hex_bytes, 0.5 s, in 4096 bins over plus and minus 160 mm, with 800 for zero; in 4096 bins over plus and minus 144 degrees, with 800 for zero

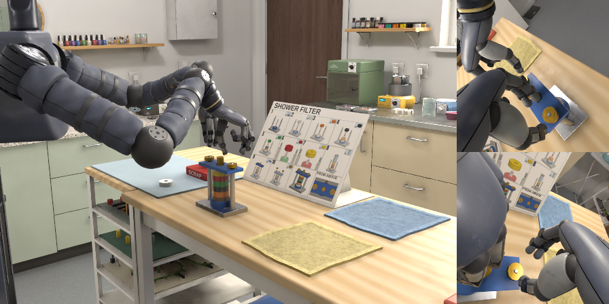R 10 329 1429, -1 100 0, 98 1 21, 34, tips 15 23 124, 23 72 126, 6 71 125, -10 40 67, -21 39 60. L -62 322 1524, -1 100 0, -37 0 93, 34, tips 15 -22 124, 23 -72 125, 6 -71 125, -10 -40 66, -21 -39 59. Base. Camera 1370, 0 23 97, 100 2 0

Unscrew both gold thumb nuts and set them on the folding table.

818814909800800800A0E8008008008008008008008008008008008008008008007D97B9955800800832A07800800800800800800800800800800800800800800800800800800
